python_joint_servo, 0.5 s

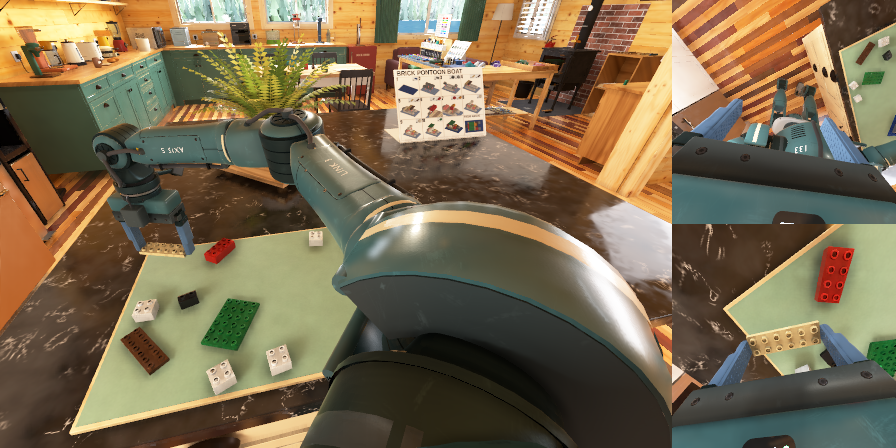R joints 95 41 -102 58 -82 85 87, 590 -349 72, 0 0 -100, -94 -34 0, 95. L joints 163 29 -114 81 -31 115 -128, 312 164 487, 0 0 -100, 0 -100 0, 110. Torso joints 432. Base. Head -64 35. Camera 68 -79 457, 36 -73 -57, -90 -44 0
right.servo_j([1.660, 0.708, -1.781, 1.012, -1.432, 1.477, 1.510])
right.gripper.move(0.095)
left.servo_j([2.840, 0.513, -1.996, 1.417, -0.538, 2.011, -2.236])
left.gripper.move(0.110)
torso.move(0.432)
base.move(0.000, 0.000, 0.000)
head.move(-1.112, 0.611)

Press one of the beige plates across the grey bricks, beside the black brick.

right.servo_j([1.664, 0.708, -1.779, 1.009, -1.431, 1.483, 1.507])
right.gripper.move(0.085)
left.servo_j([2.840, 0.509, -1.995, 1.416, -0.537, 2.011, -2.235])
base.move(0.000, 0.000, -0.021)
